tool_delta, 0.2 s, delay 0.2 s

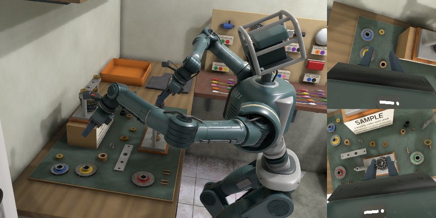R 32 617 1271, -56 83 8, 14 0 99, 29. L -236 660 1052, -55 83 8, 14 0 99, 46. Base. Camera 825, 4 46 89, 100 -8 0

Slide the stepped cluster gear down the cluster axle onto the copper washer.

R497500504500500500472 L539439571501500501500 B500500500
